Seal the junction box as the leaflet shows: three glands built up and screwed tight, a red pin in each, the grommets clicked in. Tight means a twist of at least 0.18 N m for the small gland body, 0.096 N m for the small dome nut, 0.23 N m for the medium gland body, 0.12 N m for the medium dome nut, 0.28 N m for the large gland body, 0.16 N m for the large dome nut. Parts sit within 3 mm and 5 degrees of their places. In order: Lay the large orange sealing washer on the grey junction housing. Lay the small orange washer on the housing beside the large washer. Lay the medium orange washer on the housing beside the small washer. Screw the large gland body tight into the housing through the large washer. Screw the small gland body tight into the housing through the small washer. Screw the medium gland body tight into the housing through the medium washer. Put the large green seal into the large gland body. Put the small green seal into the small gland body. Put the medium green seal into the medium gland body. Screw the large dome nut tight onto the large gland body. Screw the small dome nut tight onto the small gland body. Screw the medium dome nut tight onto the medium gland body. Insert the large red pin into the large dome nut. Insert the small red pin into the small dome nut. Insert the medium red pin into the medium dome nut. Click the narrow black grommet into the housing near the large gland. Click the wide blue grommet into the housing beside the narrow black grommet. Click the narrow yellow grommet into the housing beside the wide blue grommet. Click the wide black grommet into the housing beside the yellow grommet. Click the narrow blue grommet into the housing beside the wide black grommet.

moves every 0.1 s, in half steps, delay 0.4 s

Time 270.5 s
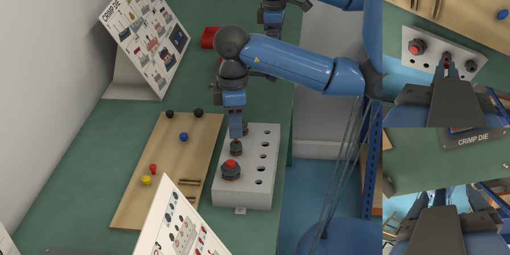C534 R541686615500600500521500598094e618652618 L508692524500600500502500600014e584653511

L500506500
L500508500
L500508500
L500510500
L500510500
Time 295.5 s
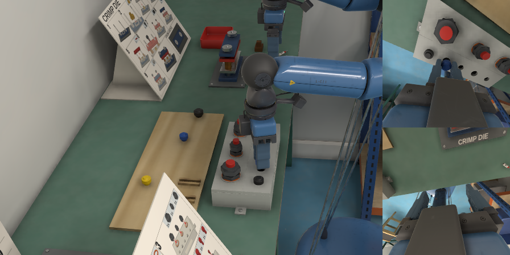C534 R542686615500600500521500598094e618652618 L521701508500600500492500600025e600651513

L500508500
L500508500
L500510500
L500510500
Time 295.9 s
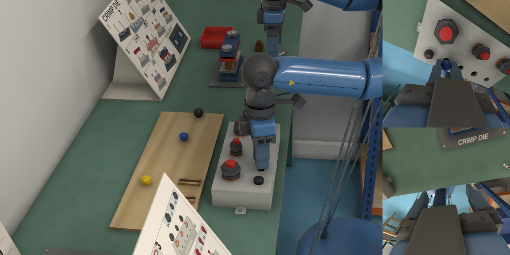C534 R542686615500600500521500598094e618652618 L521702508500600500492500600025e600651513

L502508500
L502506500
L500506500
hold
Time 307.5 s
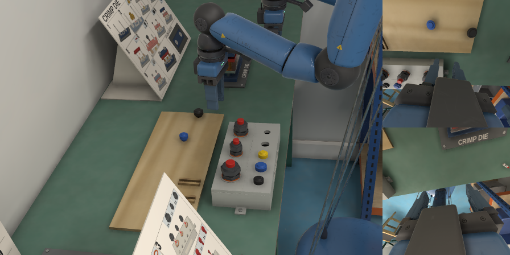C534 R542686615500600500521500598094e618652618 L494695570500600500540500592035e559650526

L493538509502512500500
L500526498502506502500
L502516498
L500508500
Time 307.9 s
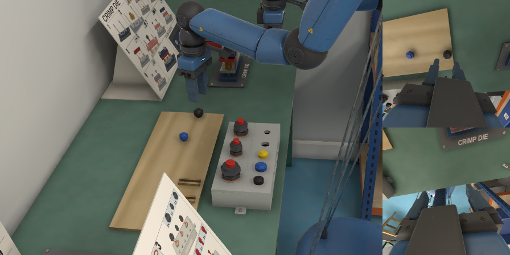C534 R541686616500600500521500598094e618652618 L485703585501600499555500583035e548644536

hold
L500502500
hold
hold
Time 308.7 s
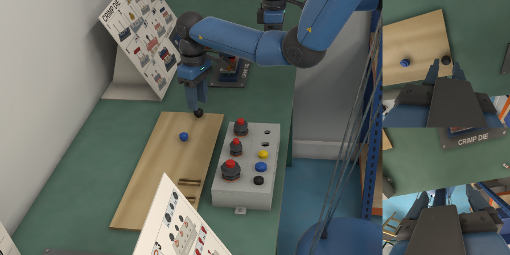C534 R542686616500600500521500598094e618652618 L485707585500600500557500582035e548644536

L500510500
hold
hold
L502500500500502500465
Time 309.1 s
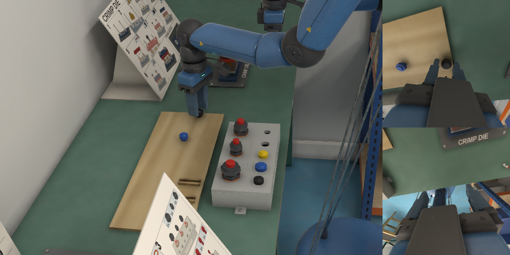C534 R541686615500600500521500598094e618652618 L485713585500600500557500582035e548644536

hold
L500500500500500500500
hold
hold
hold
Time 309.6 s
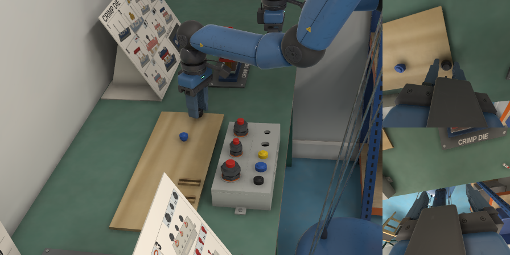C534 R542686615500600500521500598094e618652618 L485713584500600500558500581035e548644536

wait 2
L500488500
L500472500
L500454500
L505438495
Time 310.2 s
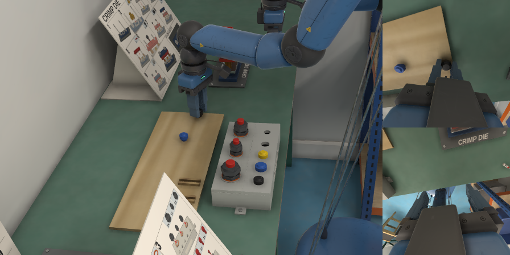C534 R542686615500600500521500598094e618652618 L485713584500600500558500582025e548644536

L523432471
L543434442
L563454418
L573476405
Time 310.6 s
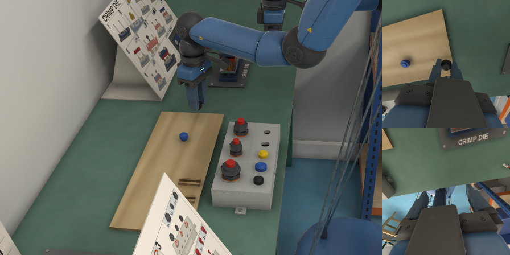C534 R541686616500600500521500598094e618652618 L485704584500600500558500581025e549645535

L577486400
L577488400
L577490400
L577492400
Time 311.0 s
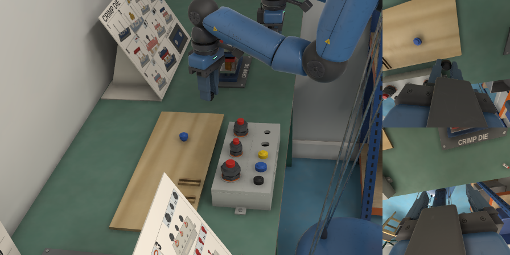C534 R542686616500600500521500598094e618652618 L498693568500600501558500582025e563651523

L577498400
L572510409
L549532438
L522550469
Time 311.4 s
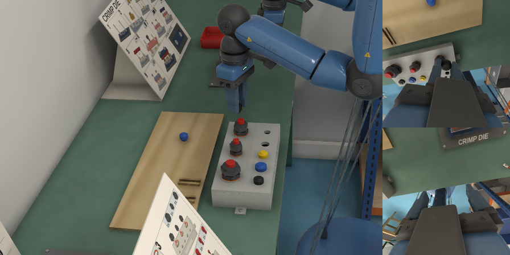C534 R541686615500600500521500598094e618652618 L515690546500600501558500581025e583653510

L507544489
L500528500
L500516500
L502510500
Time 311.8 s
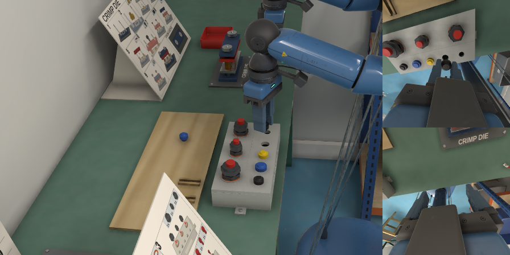C534 R542686615500600500521500598094e618652618 L526697531500600500558500582025e599651505

hold
hold
hold
hold
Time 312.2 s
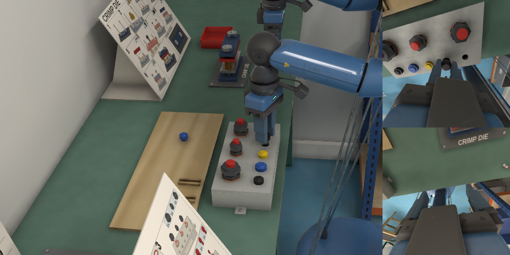C534 R541686616500600500521500598094e618652618 L526701531500600500558500582025e600650504

hold
L500504500
L500508500
L500510500
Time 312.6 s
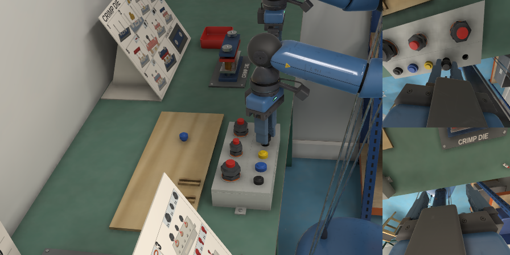C534 R542686615500600500521500598094e618652618 L526701531500600500558500582025e600650504

L500508500
L500508500
L500510500
L500508500
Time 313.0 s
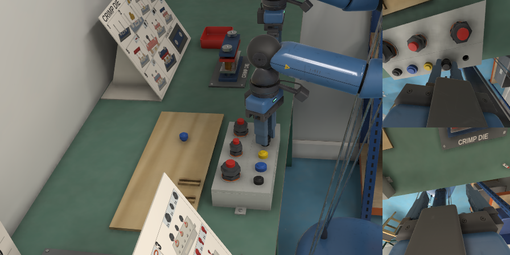C534 R542686615500600500521500598094e618652618 L526703531500600500558500582025e600650504

L500506500
hold
hold
L500502500500500500514
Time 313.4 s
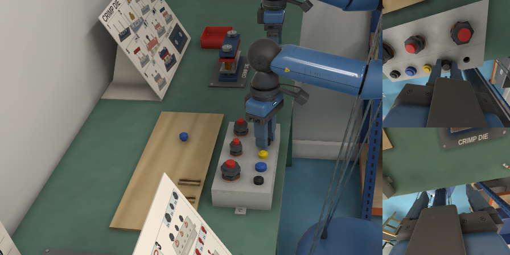C534 R542686615500600500521500598094e618652618 L526705531500600500558500582025e601650504

L500502500500500500507
hold
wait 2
L500500500
L500498500
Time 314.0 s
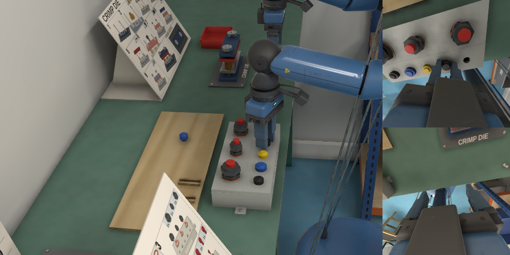C534 R542686615500600500521500598094e618652618 L526705532500600500558500582029e601650504

L500488500
L500474500
L498456500500498500500
L487444506
L453454524500496500500
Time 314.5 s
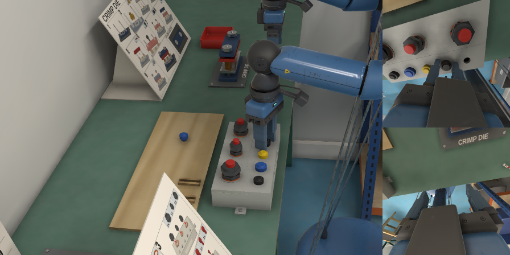C534 R542686615500600500521500598094e618652618 L526705531500600500558500582032e601650504

L418474542500492500500
L397494551500490498500
L392506553500490498500
L392512555500490500500
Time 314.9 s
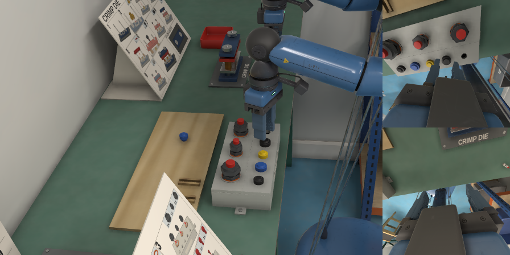C534 R542686615500600500521500598094e618652618 L523695533500600500557500582032e594652506

L394514555500490502500
L396518553500490502500
L403524548500490502500
L430534535500492502500
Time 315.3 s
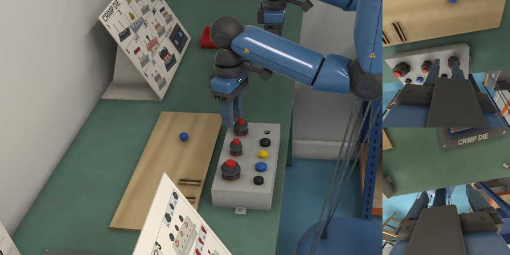C534 R541686616500600500521500598094e618652618 L500694544501600500551500586032e569652516

L460542519500492502500
L485536508
L498524500502498502500
L502514498
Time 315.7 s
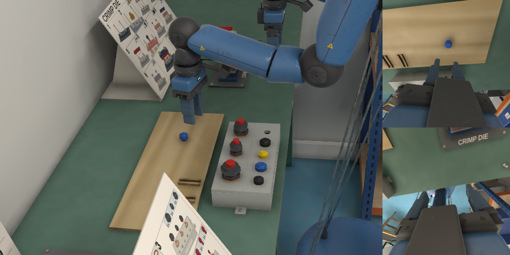C534 R542686615500600500521500598094e618652618 L478699555501600500544500590032e550647524

L502510498500498500500
hold
hold
hold
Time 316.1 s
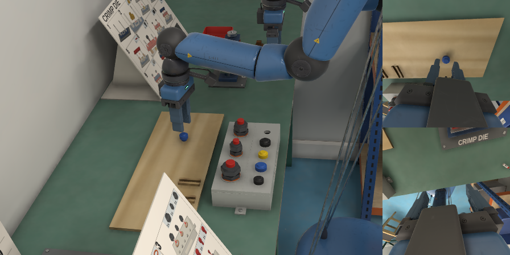C534 R542686615500600500521500598094e618652618 L475706557500600500541500591032e548646525

hold
L502516500
L502532500
L502530500
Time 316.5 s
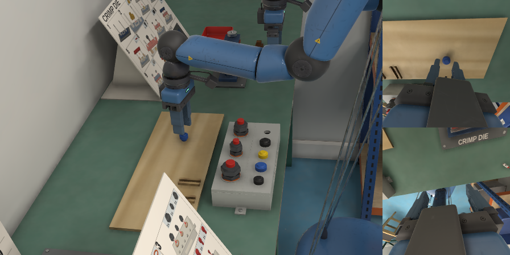C534 R541686616500600500521500598094e618652618 L475707557500600500540500592032e548646525

L500520500
hold
L502502500
hold
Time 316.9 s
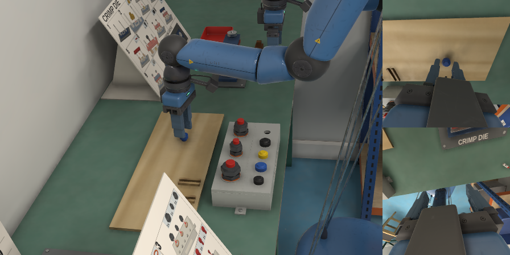C534 R542686615500600500521500598094e618652618 L475712557500600500540500592032e548646525

hold
L500498500500500500468
hold
hold
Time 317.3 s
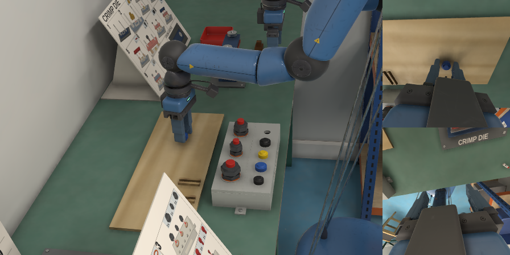C534 R541686615500600500521500598094e618652618 L475713557500600500540500592032e548646525

hold
L500500500
hold
hold
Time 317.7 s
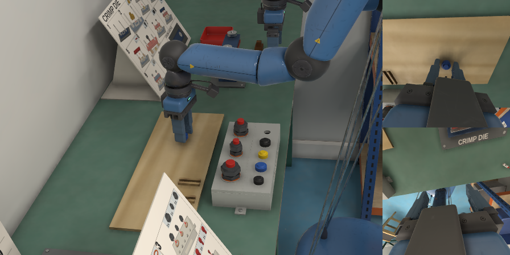C534 R542686615500600500521500598094e618652618 L475713557500600500540500592022e548646525

hold
L500488500
L500474500
L500454500
L508436499
L537428491
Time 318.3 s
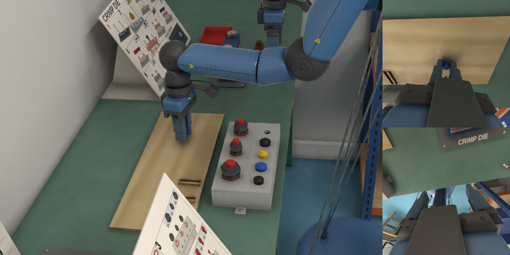C534 R542686615500600500521500598094e618652618 L475713557500600500540500592021e548646525

L572430483
L602452476
L619472471
L627482468
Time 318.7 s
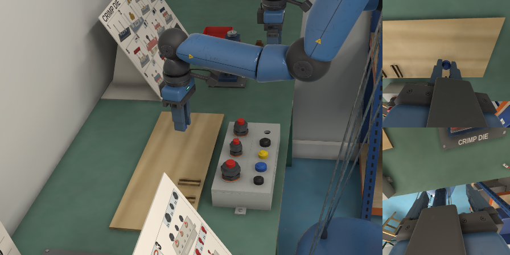C534 R541686616500600500521500598094e618652618 L477701557500600500540500592021e552648524

L627486468
L625494471
L616506474
L578532480
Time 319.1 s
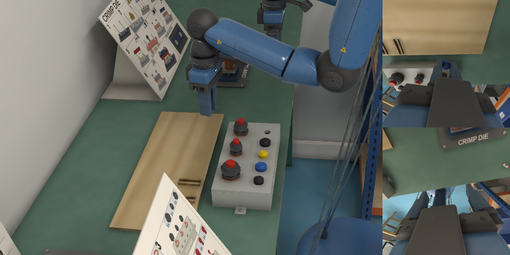C534 R542686615500600500521500598094e618652618 L500692551499600500540500592021e573653515

L539552489
L514546496
L502530500
L500518500
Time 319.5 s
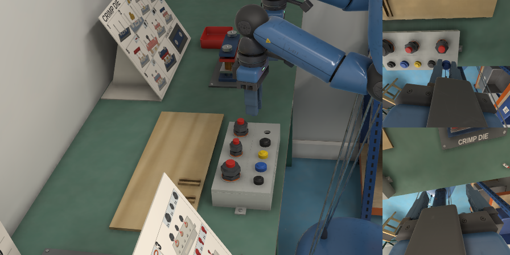C534 R542686615500600500521500598094e618652618 L525692545500600500540500592021e593652503

L500510500
L502504500
hold
hold
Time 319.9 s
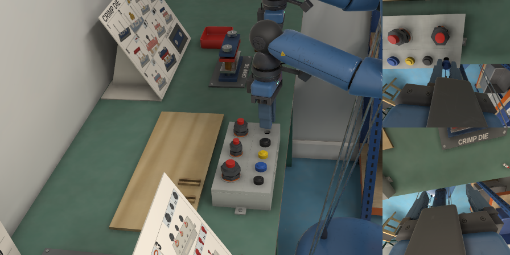C534 R541686615500600500521500598094e618652618 L528701544500600500540500592021e595651502

hold
hold
L498502500
L500506502
